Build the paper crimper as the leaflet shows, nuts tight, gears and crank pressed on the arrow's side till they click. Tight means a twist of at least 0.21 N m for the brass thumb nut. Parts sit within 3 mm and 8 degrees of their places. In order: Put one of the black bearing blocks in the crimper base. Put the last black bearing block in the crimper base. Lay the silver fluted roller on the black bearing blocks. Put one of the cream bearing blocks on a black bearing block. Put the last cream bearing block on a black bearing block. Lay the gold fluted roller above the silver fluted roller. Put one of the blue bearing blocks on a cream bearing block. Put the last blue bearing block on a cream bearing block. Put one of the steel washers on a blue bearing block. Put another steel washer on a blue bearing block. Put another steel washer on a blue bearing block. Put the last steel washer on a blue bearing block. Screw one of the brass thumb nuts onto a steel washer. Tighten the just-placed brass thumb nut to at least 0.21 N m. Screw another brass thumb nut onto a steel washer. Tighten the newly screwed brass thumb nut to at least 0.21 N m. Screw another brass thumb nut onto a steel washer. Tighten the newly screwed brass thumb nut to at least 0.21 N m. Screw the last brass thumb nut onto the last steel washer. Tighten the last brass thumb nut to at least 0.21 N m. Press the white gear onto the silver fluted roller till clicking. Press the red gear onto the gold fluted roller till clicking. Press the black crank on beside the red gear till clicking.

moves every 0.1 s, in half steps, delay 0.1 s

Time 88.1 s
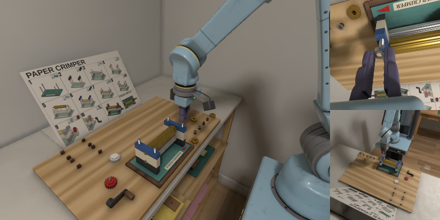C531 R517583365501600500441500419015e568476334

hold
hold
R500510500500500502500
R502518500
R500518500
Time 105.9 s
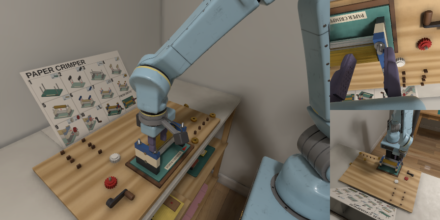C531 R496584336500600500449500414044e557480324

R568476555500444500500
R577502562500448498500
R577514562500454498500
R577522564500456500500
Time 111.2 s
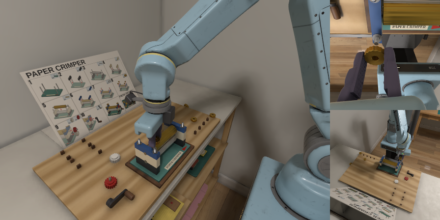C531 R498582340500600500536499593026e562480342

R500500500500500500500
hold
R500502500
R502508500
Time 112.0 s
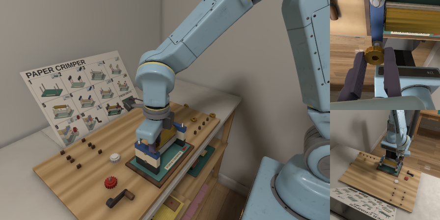C531 R497585340500600500534500594026e559482344

R500514500
R500508500
hold
hold
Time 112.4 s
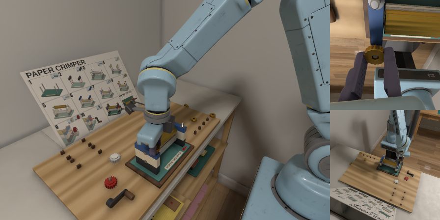C531 R498588340499600501534500594025e558482344

R502502500500528500500
R504500498498558498500
R506500494498586498500
R507500492500604500500
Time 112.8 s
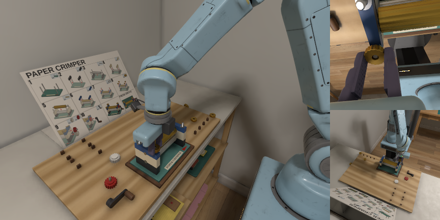C531 R498588339500600500558500581025e558482342

R507500490500612500500
R505500490500608500500
R503500490502608500500
R501500490502610500500
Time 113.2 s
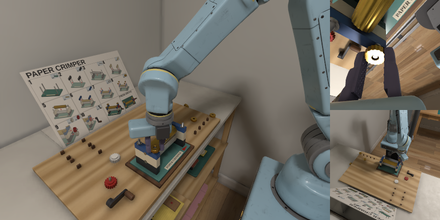C531 R500588337500600500599500513025e558481336

R499500492500608500500
R497500492500606500500
R495500492500608500500
R492500493500612500500
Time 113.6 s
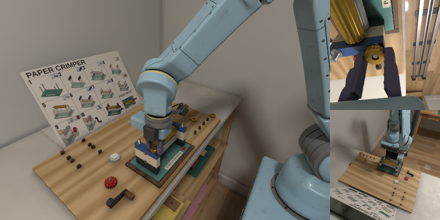C531 R499588335500600500578500438025e557480330

R492500495500614500500
R490500497500616500500
R490502499500616500500e487506465
R490502501500618500500
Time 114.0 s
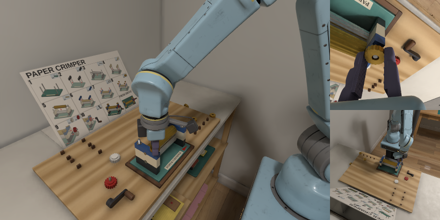C531 R496588334500600500505500400025e555481324

R492502503500618500500
R491502507500618500500
R493502508500618498500
R495502510498620500500
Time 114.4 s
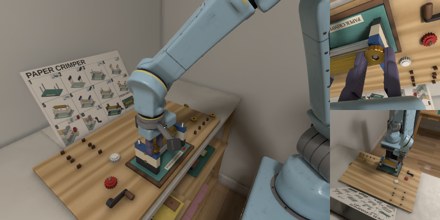C531 R494588335499600501426500433025e553482317

R497502512498620500500
R501502512500618500500
R503502510500618500500
R505502510498618500500e487514459
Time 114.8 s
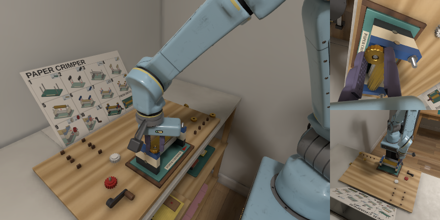C531 R493588337500600501401500516025e550484311

R507502509500618500500e487514455
R509502509500618500500e487514457
R510502507500618502500
R512502503500620500500
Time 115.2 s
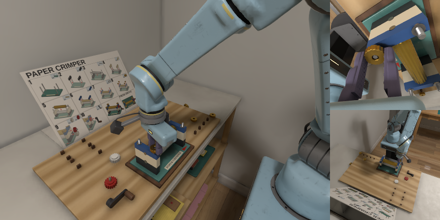C531 R495588340500600500450500587025e548487302

R512502501500614500500
R510502501500594502500
R506502498500568500512
R502502500500536500500
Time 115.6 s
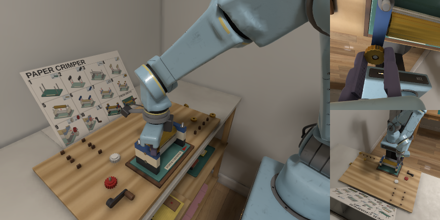C531 R497588340500600500524500597025e545491292

hold
R500500500
R500500500500494500500
R498500506500470500500
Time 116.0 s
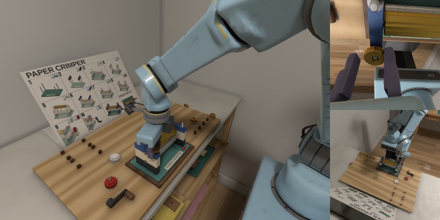C531 R497588340500600500534500594037e545493290

R495500510500440500500
R489500507500412500500
R484500499500392500500
R482500495500382500500
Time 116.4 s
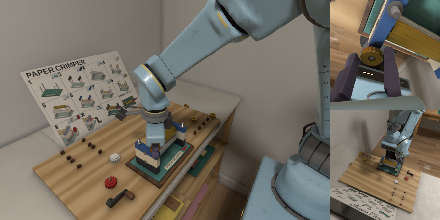C531 R496588341500600500484500599037e546490296

R485498491500380500500
R487498487500380500500
R491500485500384500500
R493500485500384500500
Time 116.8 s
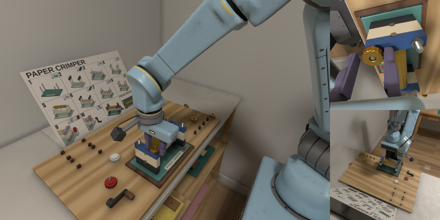C531 R493588339500600500413500549037e548486306

R497500484500382500500
R501500482500380500500
R505500482500382500500
R509500485500382500500
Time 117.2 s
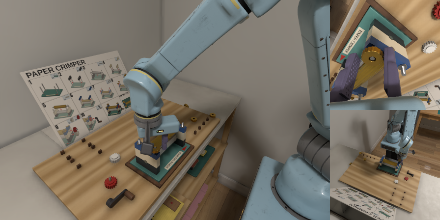C531 R492588335500600500407500463037e550484314

R513500487500382500500
R515500491500382500500e514492521
R517500493500382500500
R516500497502384500500
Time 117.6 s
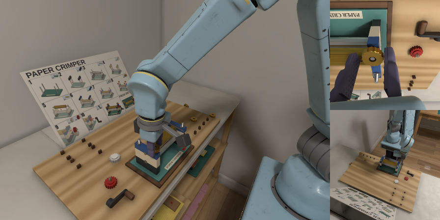C531 R495588333500600500470500405037e553482320

R518500501502386500500
R516500505500386500500
R515500507500386500500
R513500511500390500500
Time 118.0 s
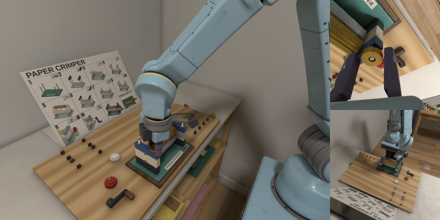C531 R499588333500600500553500415037e556480326

R509500513500392500500
R507500515500392500500
R505500514500394500500
R501500516500394498500
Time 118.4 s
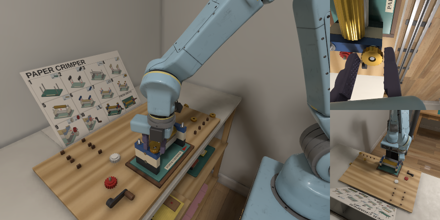C531 R501588336500600500598500481037e558480332

R497500516500392498500e500504526
R495500516500392500500e500506526
R493500514500392500500e500506530
R489500511498398500494e498508532
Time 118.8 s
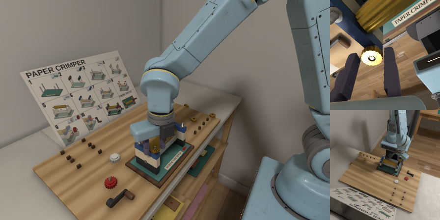C531 R500588339500600501581499558037e559481338

R488500503498412500500
R488500499500434500464
R492500497500464500500
hold
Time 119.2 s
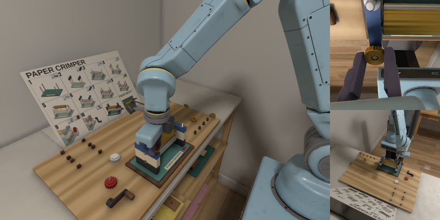C531 R498588340500600500536500593026e558482344

hold
R500500500500500500500
hold
hold
R504500500500528500500
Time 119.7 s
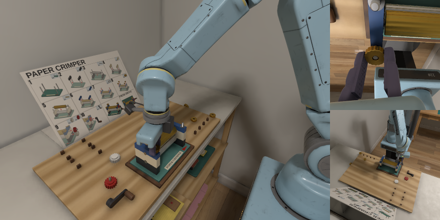C531 R497588340500600500534500594025e558483345

R506500496500556500500
R508500495500584500500
R509500493500602500500
R507500490500610500500
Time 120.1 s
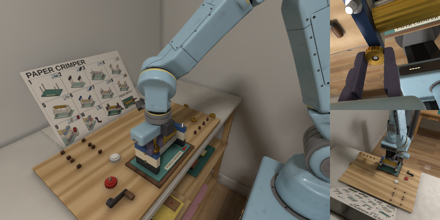C531 R499588339500600500573500568025e558482341

R505500490500610500500
R503500488500610500500
R501500488500610500500
R497500490500612500500
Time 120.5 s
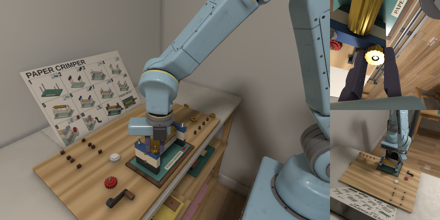C531 R499588336500600500600500492025e558481335

R495500490500612500500
R493500491500610500500
R492500493500610500500
R490500495500612500500
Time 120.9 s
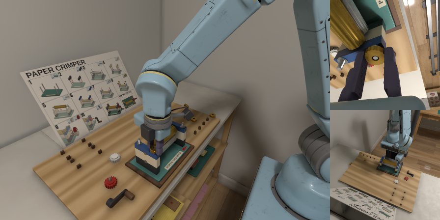C531 R498588334500600500561500421025e557480329

R488500497500616500500e487504465
R488500499500614500500
R488502501500616500500
R490502505500618500500
